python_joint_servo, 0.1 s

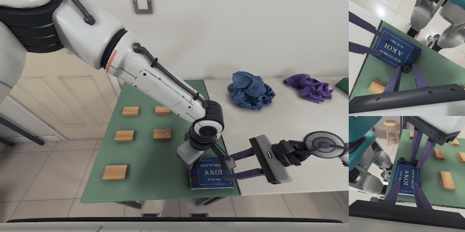R joints 67 86 -97 129 -69 43 -69, 286 -182 43, -1 68 -74, 100 2 0, 44. L joints 116 -11 -123 103 112 -50 138, 312 -70 45, 0 0 -100, -64 77 0, 38. Torso joints 324. Base. Head 0 50. Camera 146 0 509, 64 0 -77, 0 -100 0
right.servo_j([1.167, 1.495, -1.685, 2.254, -1.196, 0.757, -1.201])
right.gripper.move(0.044)
left.servo_j([2.020, -0.189, -2.143, 1.796, 1.957, -0.878, 2.409])
left.gripper.move(0.038)
torso.move(0.324)
base.move(0.000, 0.000, 0.000)
head.move(0.001, 0.873)

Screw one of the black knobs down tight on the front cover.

right.servo_j([1.160, 1.490, -1.692, 2.249, -1.212, 0.748, -1.197])
left.servo_j([2.056, -0.215, -2.179, 1.790, 2.022, -0.832, 2.727])
left.gripper.move(0.014)
torso.move(0.325)
